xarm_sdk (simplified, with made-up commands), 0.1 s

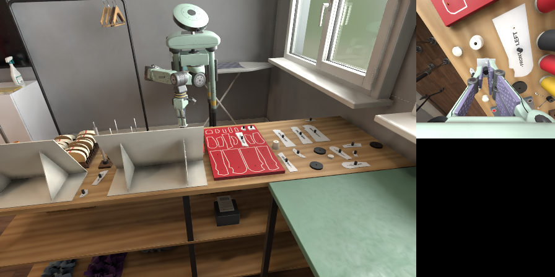R 736 -106 107, 0 -1 -100, 93 -37 0, 9. Base. Camera 1950 -54 666, -87 6 -49, 9 99 -4
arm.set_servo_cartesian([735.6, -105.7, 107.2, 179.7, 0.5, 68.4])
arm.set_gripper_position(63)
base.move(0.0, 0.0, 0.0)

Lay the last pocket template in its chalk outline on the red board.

arm.set_servo_cartesian([731.1, -58.5, 107.6, 180.0, 0.1, 47.0])
arm.set_gripper_position(0)
